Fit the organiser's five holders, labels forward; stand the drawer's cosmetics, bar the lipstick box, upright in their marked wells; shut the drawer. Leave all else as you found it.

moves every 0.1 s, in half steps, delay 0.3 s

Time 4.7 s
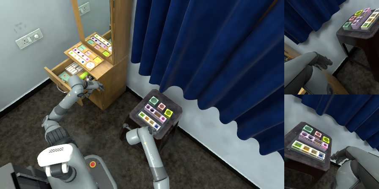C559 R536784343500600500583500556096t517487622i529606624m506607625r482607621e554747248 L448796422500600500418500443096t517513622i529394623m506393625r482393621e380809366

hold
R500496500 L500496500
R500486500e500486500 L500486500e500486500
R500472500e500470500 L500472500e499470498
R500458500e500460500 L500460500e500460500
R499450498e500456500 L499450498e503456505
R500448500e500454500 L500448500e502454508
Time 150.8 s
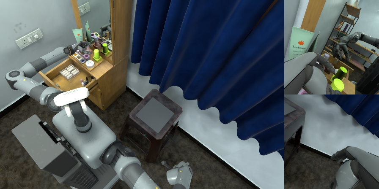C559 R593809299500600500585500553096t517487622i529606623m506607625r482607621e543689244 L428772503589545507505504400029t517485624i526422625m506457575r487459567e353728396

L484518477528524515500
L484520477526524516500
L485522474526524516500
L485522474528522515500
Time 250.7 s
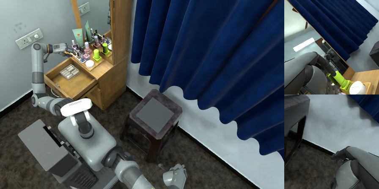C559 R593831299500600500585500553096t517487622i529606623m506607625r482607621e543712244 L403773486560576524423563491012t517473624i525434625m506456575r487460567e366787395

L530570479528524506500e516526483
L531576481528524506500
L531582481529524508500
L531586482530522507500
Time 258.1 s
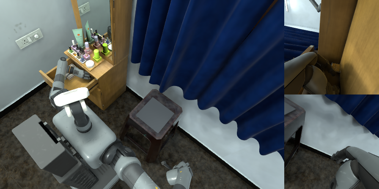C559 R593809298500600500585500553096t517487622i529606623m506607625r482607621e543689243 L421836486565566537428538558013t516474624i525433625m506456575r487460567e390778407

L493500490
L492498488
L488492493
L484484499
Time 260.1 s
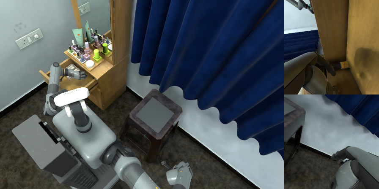C559 R593809299500600500585500553096t517487622i529606623m506607625r482607621e543689243 L417824481556547568419514557013t517474624i525433625m506456575r487460567e386788378

L515502495509498500500
hold
L500500500
hold
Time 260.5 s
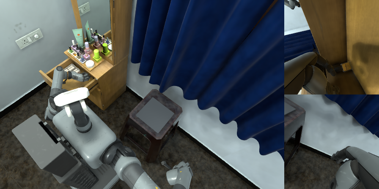C559 R593809299500600500585500553096t517487622i529606623m506607625r482607621e543689243 L422824479554541573418509556013t517474624i525433625m506456575r487460567e388790374

Lt500499500i500502500
L501500497497502499500t501496499i500504499
L504500494496506495500t500499500i500502500
L505500493496510491500t500499500
L507500492495512489500
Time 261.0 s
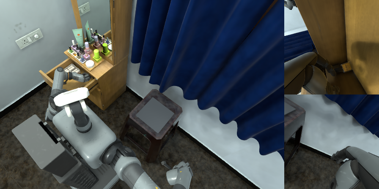C559 R593809299500600500585500553096t517487622i529606623m506607625r482607621e543689243 L423824479554540574418508556012t517474624i525434625m506456575r487460567e388790373

L506500490492514488500
L506502490492514488500
L507502492495514489500
L509500491495514489500
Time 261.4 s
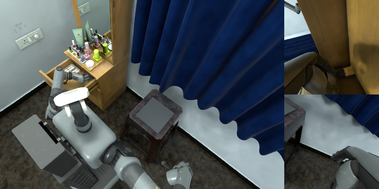C559 R593809299500600500585500553096t517487622i529606623m506607625r482607621e543689243 L425824477564539567424517563010t517472623i525435625m506456575r487460567e388789377

L508500489493514490500
L505500493494512492500
L503500496497506495500
L501500497
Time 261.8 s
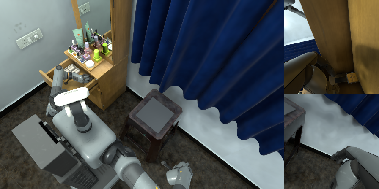C559 R593809299500600500585500553096t517487622i529606623m506607625r482607621e543689243 L427824474573536558433526569010t517472623i525435625m506456575r487460567e388788382

hold
hold
hold
hold
hold
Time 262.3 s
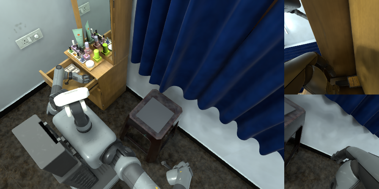C559 R593809299500600500585500553096t517487622i529606623m506607625r482607621e543689243 L427824474575535555435529570010t517472623i525435625m506456575r487460567e389788383

L502502499
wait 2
L511504508497502499500
L519508515
L520508514
L516506510
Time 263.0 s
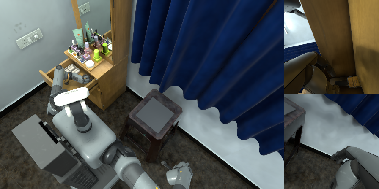C559 R593809299500600500585500553096t517487622i529606623m506607625r482607621e543689243 L428825474576535555435529571010t517472623i525435625m506456575r487460567e389788384

L510504506
hold
hold
hold
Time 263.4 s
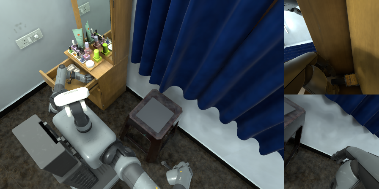C559 R593809299500600500585500553096t517487622i529606623m506607625r482607621e543689243 L432826477576535554436530571010t517472623i525435625m506456575r487460567e391788387

hold
Lt500498500i500504500
Lt500495500i499506500
Li499506500
Lt500496500i499507499
Lt500496500i499507499
Lt500498500i500501499
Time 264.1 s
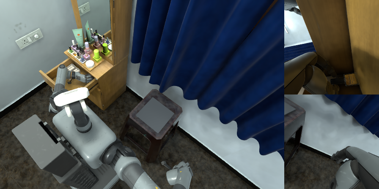C559 R593809299500600500585500553096t517487622i529606623m506607625r482607621e543689243 L432827477576536554436530571007t517470624i525438625m506456575r487460567e391788387

Lt501496499i500504499m500500499r500500499
Lt501492497i499508497m500500497r500500497
hold
Lt501492498i499509497m500500497r500500497
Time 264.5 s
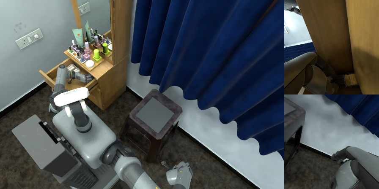C559 R593809299500600500585500553096t517487622i529606623m506607625r482607621e543689243 L432827477576536554436530571002t517468624i524442625m506456575r487460567e391788387

L498498501m500500497r500500497
L490494498m500500497r500500497
L481492498m500500497r500500497
L479490497
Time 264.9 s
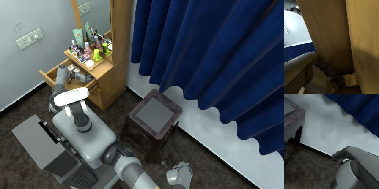C559 R593809299500600500585500553096t517487622i529606623m506607625r482607621e543689243 L432827477576536554436530571000t516467623i524444625m506456572r487460563e391788387

L478490495m500500497r500500497
L478488495
L479484497
L479482497m500500497r500499498
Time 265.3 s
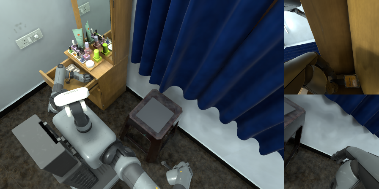C559 R593809299500600500585500553096t517487622i529606623m506607625r482607621e543689243 L428825476576536554436530571000t516467624i524444625m506456568r487460560e390788387

L476478496
L473472495
L472466494m500499499r500498499
L471462494
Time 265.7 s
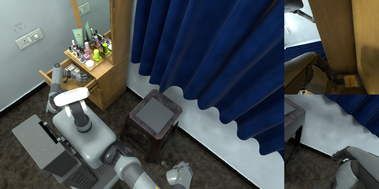C559 R593809299500600500585500553096t517487622i529606623m506607625r482607621e543689243 L423821475576536554436530571000t516467624i524444625m506456565r487459557e386787385

L473460495
L475458499
L474450502500498500500
L472438502
